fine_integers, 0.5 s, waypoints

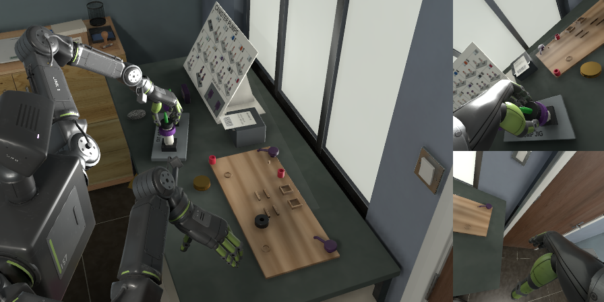R 426 -1 281, 0 0 -100, 100 0 0, 96, tips 15 -12 123, 21 106 124, 4 106 125, -13 107 122, -28 104 102. L 169 627 128, -1 0 -100, -89 -45 1, 37, tips 15 -20 125, 21 -72 125, 4 -71 126, -12 -68 122, -27 -69 109. Base. Camera 565 -705 1183, -11 75 -65, 99 15 0
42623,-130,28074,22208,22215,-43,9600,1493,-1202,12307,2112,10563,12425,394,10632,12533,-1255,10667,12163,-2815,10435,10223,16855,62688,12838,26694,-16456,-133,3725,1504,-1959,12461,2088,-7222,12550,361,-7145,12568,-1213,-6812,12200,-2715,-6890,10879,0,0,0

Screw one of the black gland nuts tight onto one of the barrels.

42506,-139,28112,22214,22214,-20,9600,1492,-1200,12307,2112,10562,12425,393,10631,12533,-1256,10666,12164,-2816,10434,10224,16773,62676,12665,18429,-25331,-40,2040,1566,-3509,12177,2062,-6340,12407,441,-6690,12436,-1211,-6515,12197,-2708,-6810,10878,-11,-7,4
